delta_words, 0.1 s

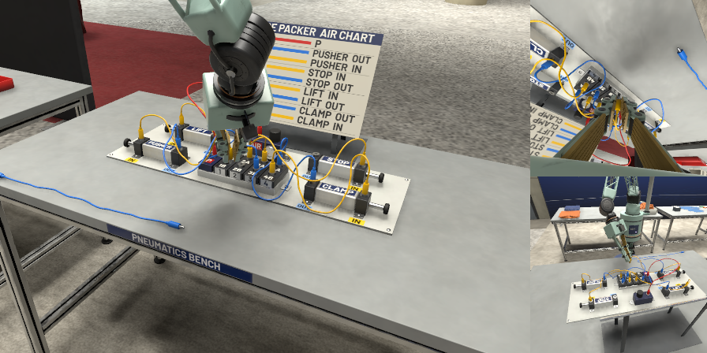R -65 435 879, -10 81 57, -97 4 -23, 12. Camera 567, 1 49 87, 100 -3 0

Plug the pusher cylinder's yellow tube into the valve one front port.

R left 2 down 11 away 18 tipaway 9 cw 2 tipleft 4 close 12
